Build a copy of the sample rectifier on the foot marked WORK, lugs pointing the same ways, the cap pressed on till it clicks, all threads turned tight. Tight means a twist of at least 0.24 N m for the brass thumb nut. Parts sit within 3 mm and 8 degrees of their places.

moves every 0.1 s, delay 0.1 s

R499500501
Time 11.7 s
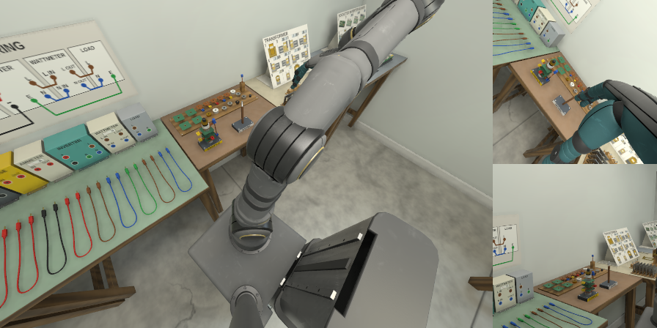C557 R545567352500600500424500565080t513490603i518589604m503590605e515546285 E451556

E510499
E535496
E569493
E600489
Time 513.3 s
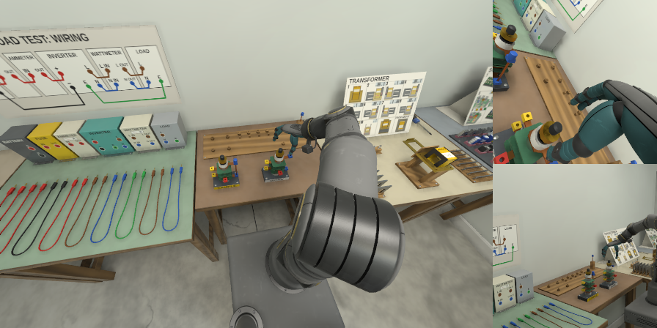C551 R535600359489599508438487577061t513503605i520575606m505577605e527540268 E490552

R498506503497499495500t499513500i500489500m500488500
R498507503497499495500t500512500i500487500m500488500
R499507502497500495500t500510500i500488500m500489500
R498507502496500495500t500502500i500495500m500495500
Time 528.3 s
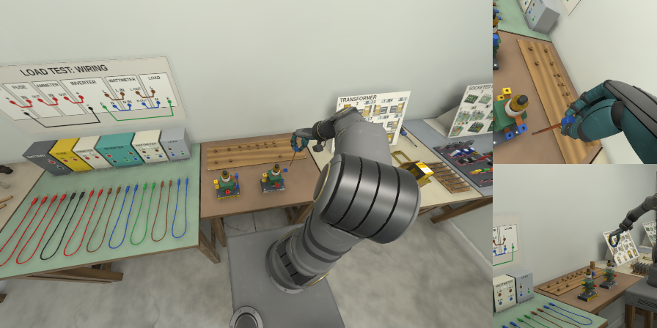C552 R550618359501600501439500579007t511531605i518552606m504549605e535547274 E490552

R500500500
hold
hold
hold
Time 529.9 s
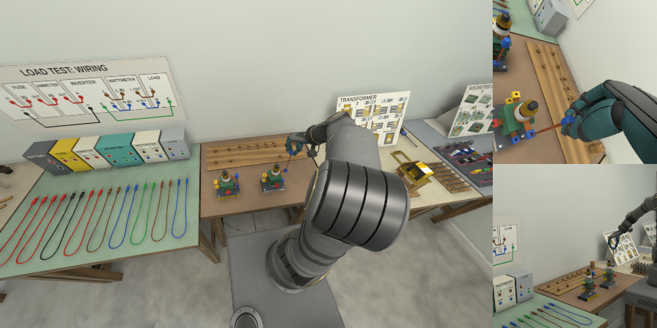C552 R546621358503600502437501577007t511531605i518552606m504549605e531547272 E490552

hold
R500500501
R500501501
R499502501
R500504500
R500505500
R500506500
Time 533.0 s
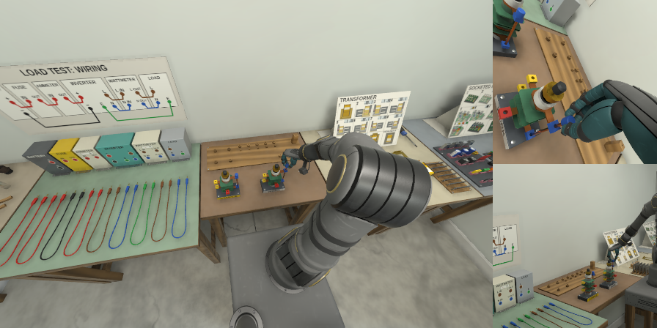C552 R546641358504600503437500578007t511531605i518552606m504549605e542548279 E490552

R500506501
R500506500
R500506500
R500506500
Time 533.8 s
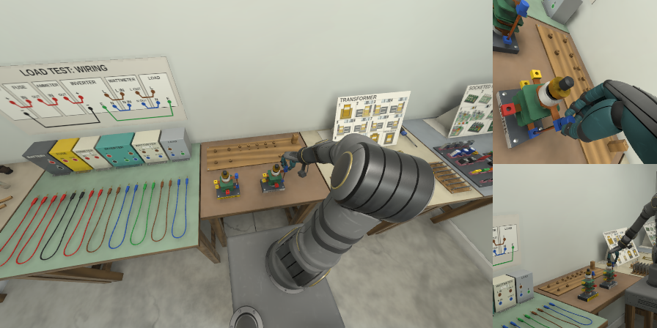C552 R545645358504600503437501577007t511531605i518552606m504549605e544549281 E490552

hold
hold
hold
Rt500504499i500496499m500497499
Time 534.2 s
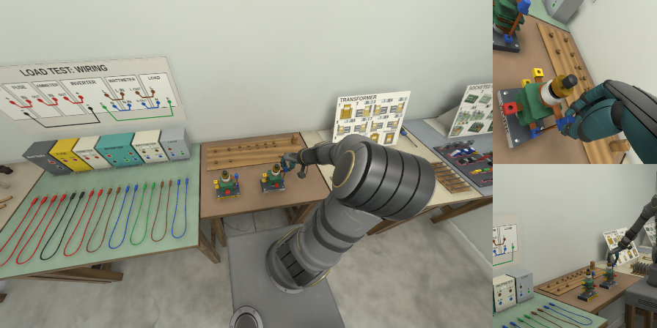C552 R545647358504600503437500577007t511531605i518552606m504549605e545549281 E490552

Rt500502500i500499500m500499500
Rt500499500i500501500m500501500
Ri500502500m500502500
Rt500499500i499502500m500502500
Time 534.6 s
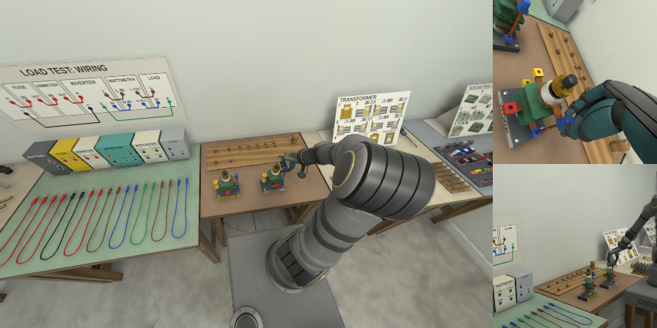C552 R545647358504600503437500577010t511529605i518554606m504550606e545549281 E490552

Rt500498500i499503500m500503500
Rt500493500i500505500m500506500
Rt501488499i501510500m501511500
Rt501484499i501514500m501515500
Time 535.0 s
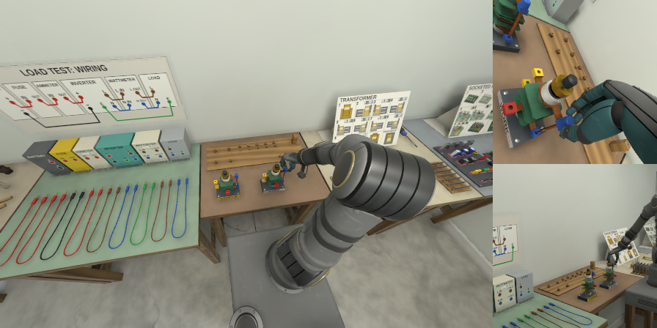C552 R545646358504600503437500577021t511524605i518559606m504556606e545549281 E490552

Rt501482499i501517499m501517500
Rt501483499i501516499m501517499
Rt501488500i501510500m501510500
Ri501503500
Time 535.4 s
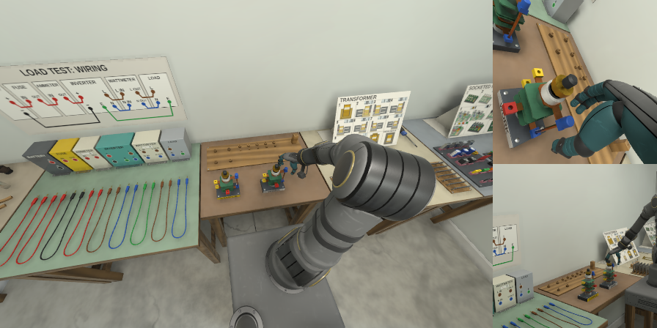C552 R545646358504600503437500577059t512505604i519578605m505576605e545549281 E490552

Rm500501500
Ri500498500
hold
R500498501
R500489501
R501477501
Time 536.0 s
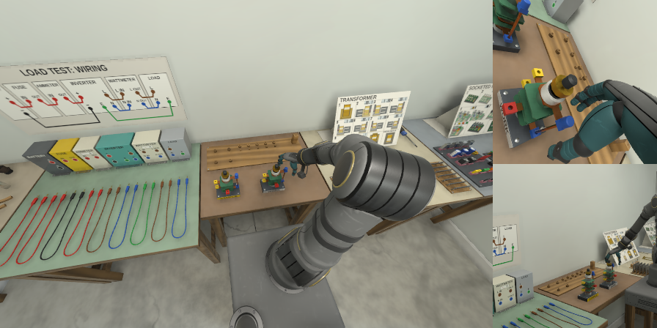C552 R545646358504600503437500577062t513502605i520577606m505577605e544549281 E490552

R504461504
R509449507
R519444514
R526447520
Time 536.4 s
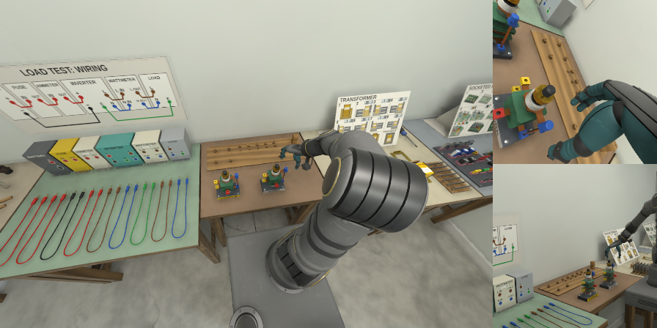C552 R548631360504600503437500577062t513502605i520577606m505577605e538548276 E490552

R528457521
R525469519
R516481512
hold
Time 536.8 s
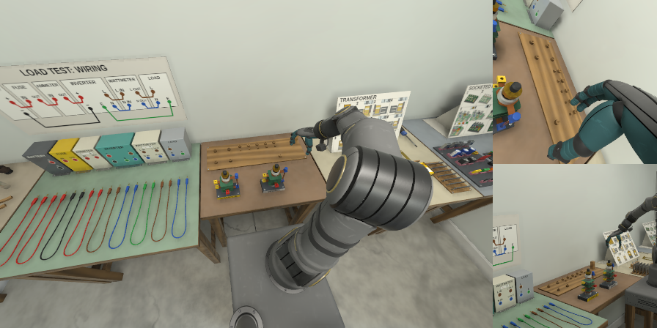C552 R556619366504600502437501577062t513502605i520577606m505577605e542548279 E490552

hold
hold
hold
hold
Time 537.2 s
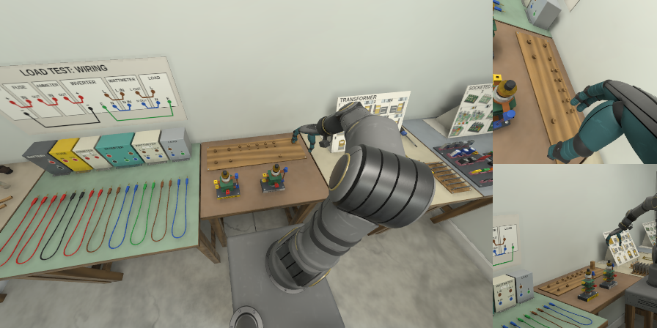C552 R557618366504600503437501577062t513502605i520577606m505577605e542548279 E490552

hold
hold
hold
hold
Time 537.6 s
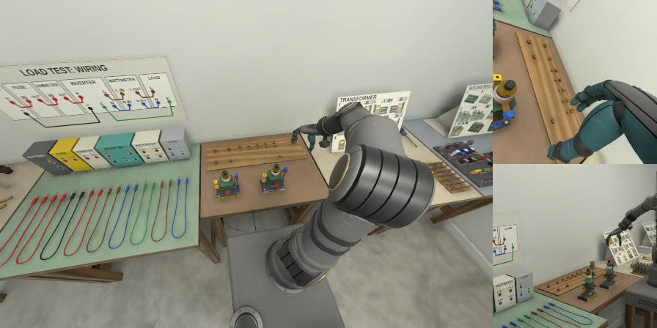C552 R557618366504600503437500577062t513502605i520577606m505577605e542548279 E490552

hold
hold
hold
hold
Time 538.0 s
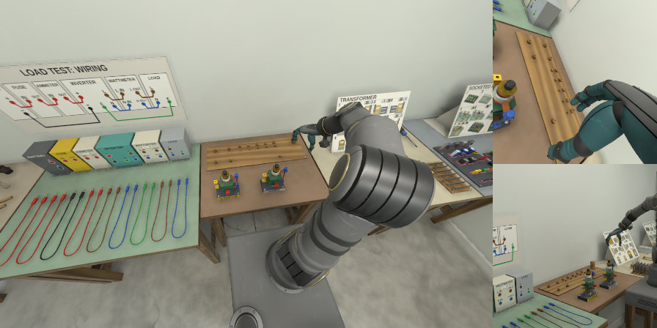C552 R557618366504600503437500577062t513502605i520577606m505577605e542548279 E490552

done
